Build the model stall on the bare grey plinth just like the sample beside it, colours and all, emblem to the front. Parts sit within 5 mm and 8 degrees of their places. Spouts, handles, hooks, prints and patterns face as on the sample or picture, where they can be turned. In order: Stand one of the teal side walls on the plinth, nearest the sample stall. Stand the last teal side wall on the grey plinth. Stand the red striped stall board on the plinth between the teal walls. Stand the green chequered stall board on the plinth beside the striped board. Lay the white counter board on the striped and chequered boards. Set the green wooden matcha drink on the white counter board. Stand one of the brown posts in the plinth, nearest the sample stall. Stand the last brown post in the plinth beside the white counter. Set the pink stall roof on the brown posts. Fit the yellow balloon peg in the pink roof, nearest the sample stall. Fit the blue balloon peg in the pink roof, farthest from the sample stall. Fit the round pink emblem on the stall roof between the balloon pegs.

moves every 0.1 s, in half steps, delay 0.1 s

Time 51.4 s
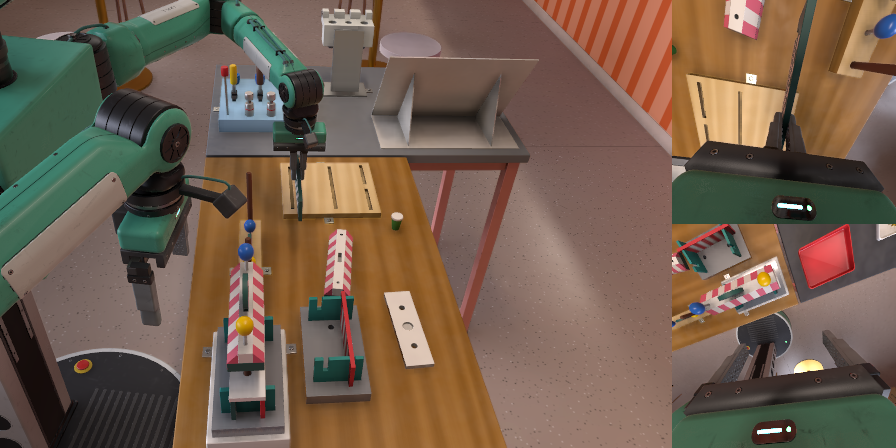C539 R457637380500600500493500400110e409601304 L492697523499600501400499491006e440632603

L518486387e590492428
L515488385e587494420
L516486387e580492417
L516486389e575490410
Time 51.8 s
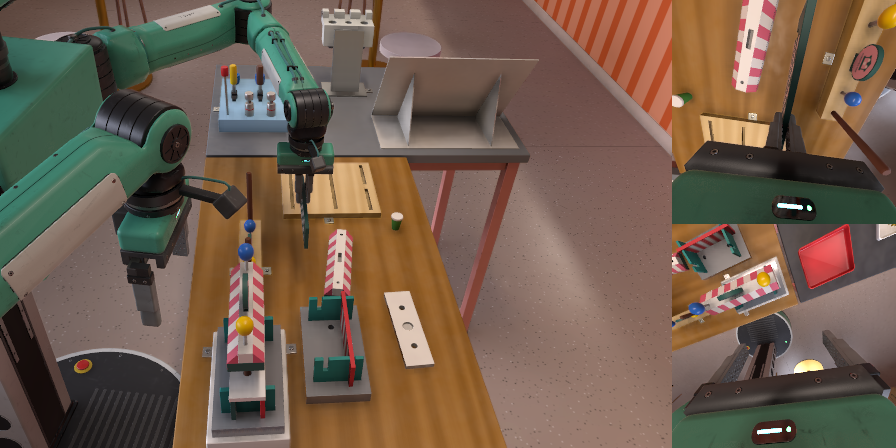C539 R457636380500600500493500400110e409601304 L496694499499600501400499491006e459630587

L518486387
L518486387
L516486389
L516486391e549494397
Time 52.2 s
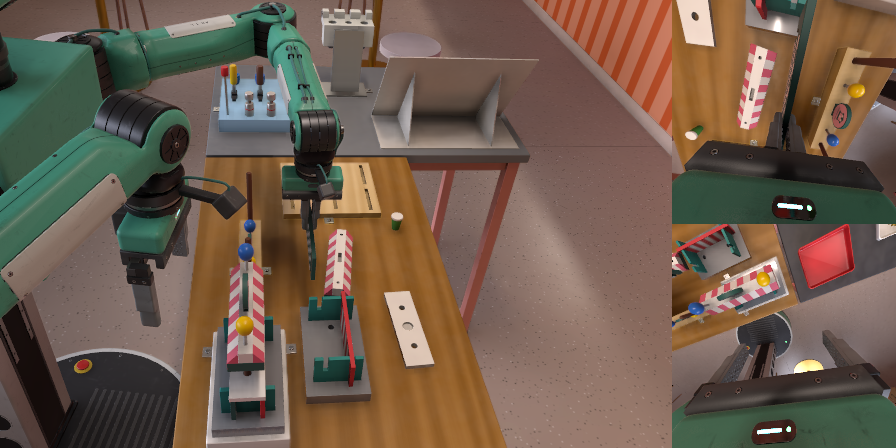C539 R457636380500600500493500400110e409602304 L500692475499600501400499491006e474629567

L516486389e543494396
L516486389e537494392
L516492391e529496395
L517498395
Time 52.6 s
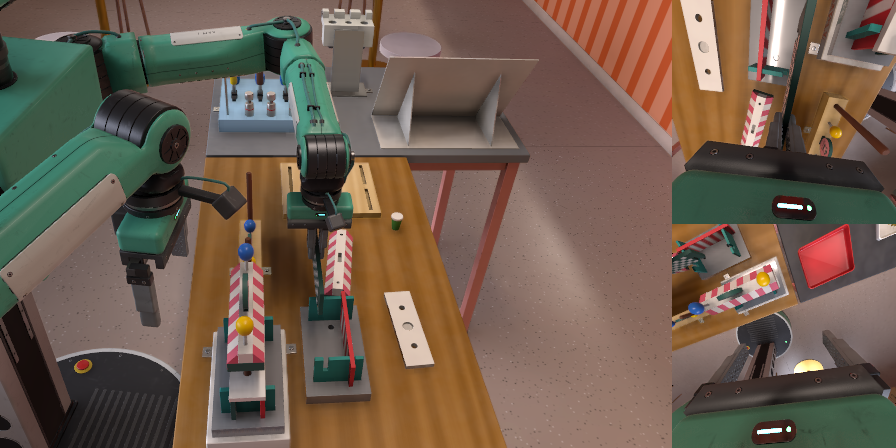C539 R457636380501600500493500400110e409601304 L503689451498600501400499491006e484627545

L513510414
L510520434
L506524465
L501522490
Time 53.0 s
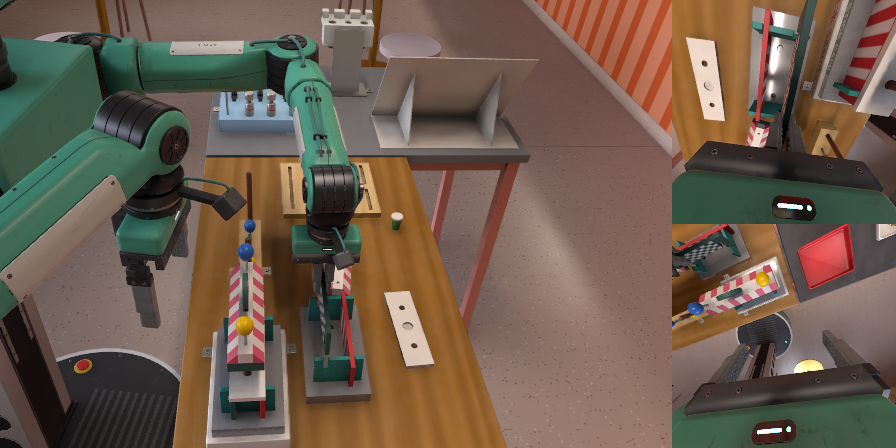C539 R457637379500600501493501400110e409601304 L506692434499600501400499491006e487629526

L498516502
L498508502
hold
L498500500
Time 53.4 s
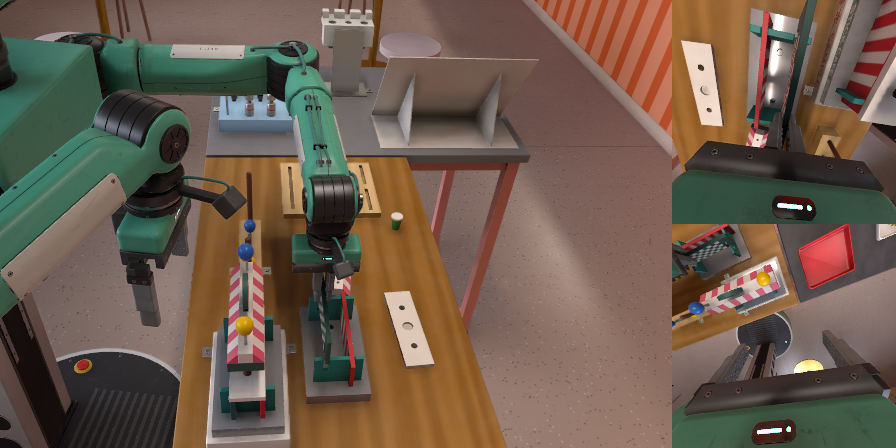C539 R457636380501600500493501400110e409601304 L506695433499600500400499491006e487631524

hold
hold
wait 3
L499498504
L499498506
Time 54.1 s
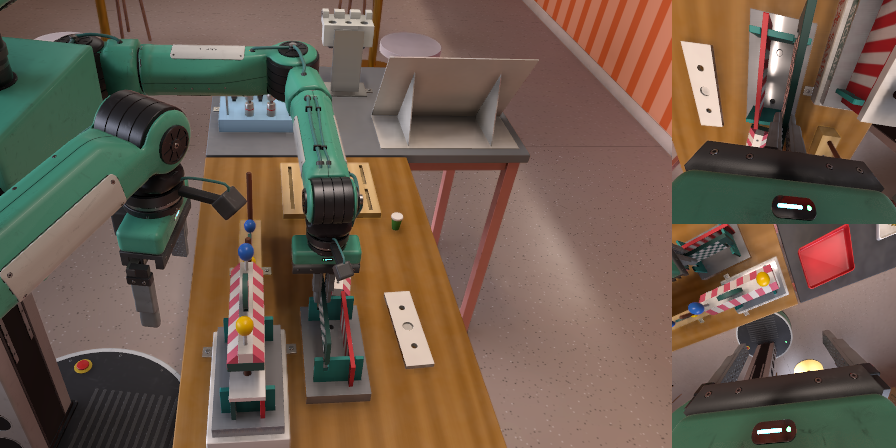C539 R457636380500600501493501400110e409601304 L506696433499600500400499491006e488631524

hold
hold
hold
L498502500
L498508500
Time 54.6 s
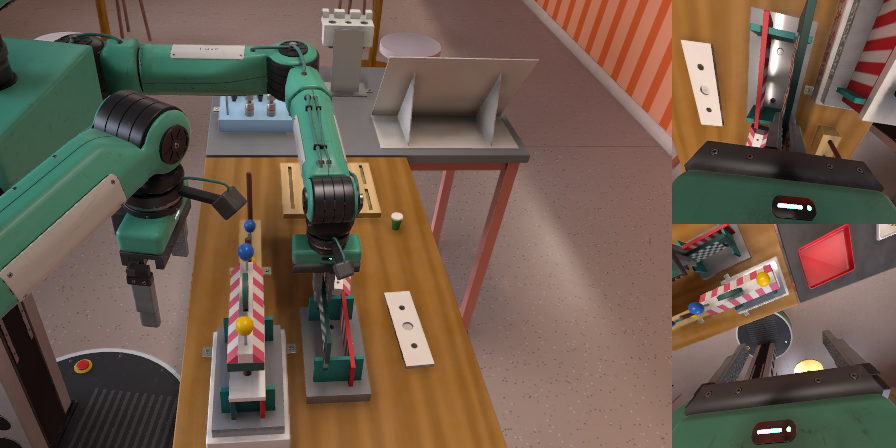C539 R457636380500600501493501400110e409601304 L506696433499600500400499491006e487631525

L498518500500502498500
L498526500
L498530500
L500530502e501516492
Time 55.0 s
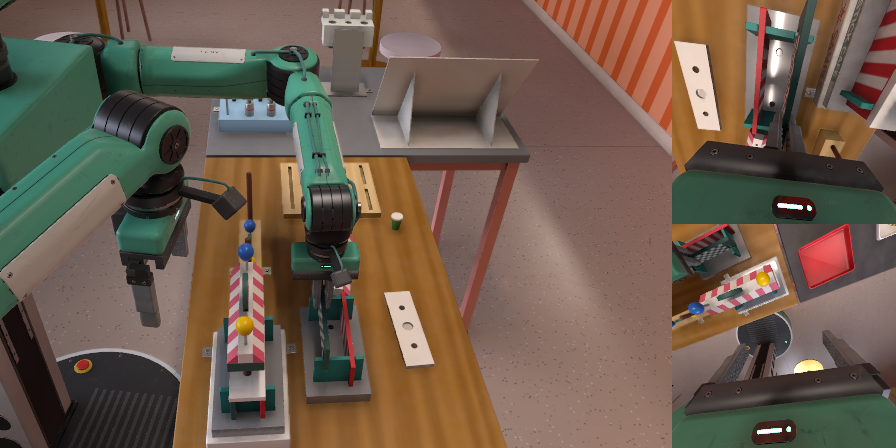C539 R457636380501600501493501400110e409601304 L506700433499600500400500492006e488634524

L498524502e500512498
L498518502e500510498
L496512502e500508498
L498506502e500506498
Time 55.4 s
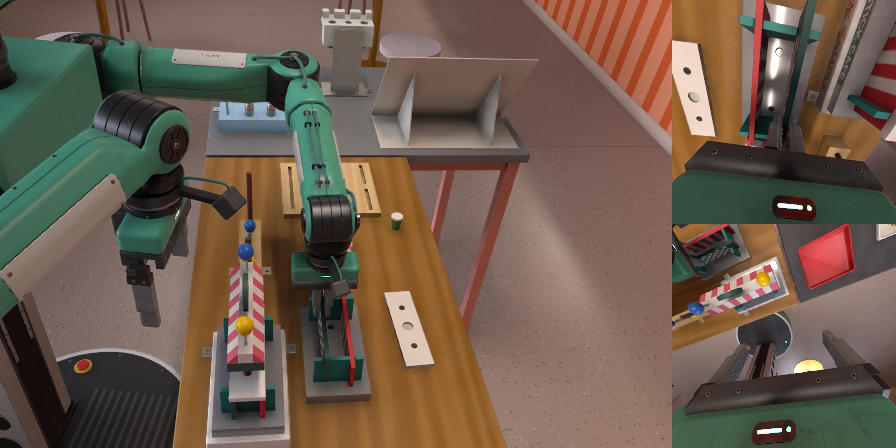C539 R457636380501600501493501400110e409601304 L506705433499600500400499492006e488636524

Le501504494
hold
hold
L498496502
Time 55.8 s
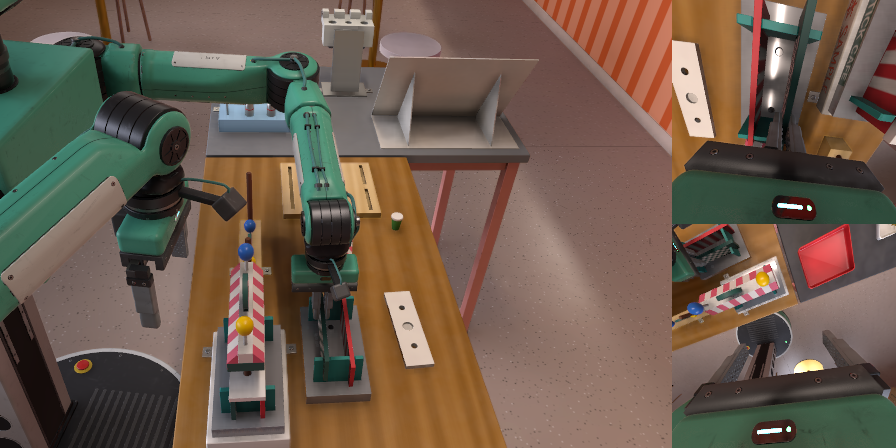C539 R457637380500600501493501400110e409602304 L506706433500600501400500492006e488637523

hold
hold
L498502502
L498508502
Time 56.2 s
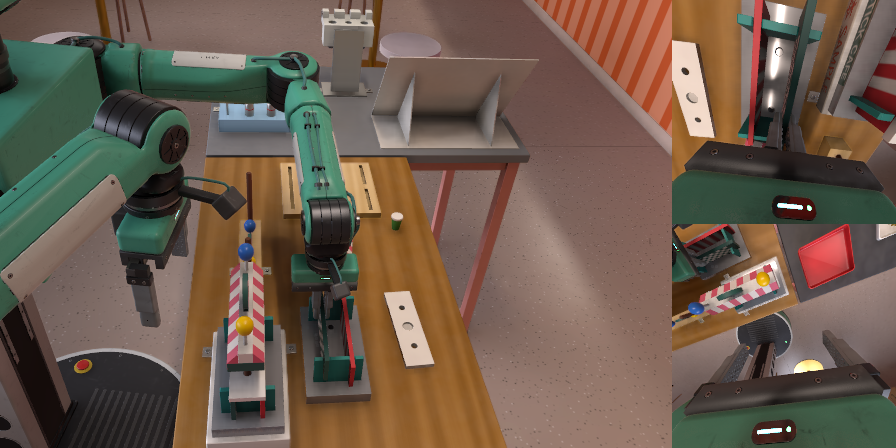C539 R457636380500600501493501400110e409602304 L506706433500600500400500492006e488637524

L498518502
L498524502
L498520502
L498512502500500500515
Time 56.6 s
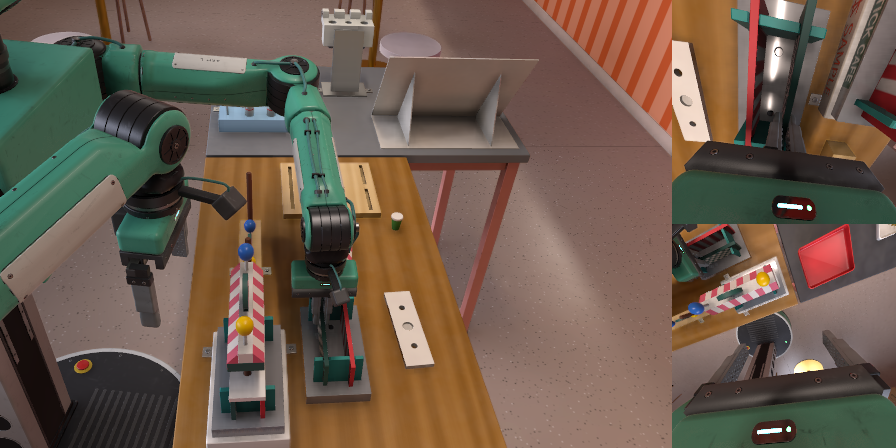C539 R457636380500600501493501400110e409602304 L506710433499600500400499492006e488639523

L496506502
hold
L498498502
hold
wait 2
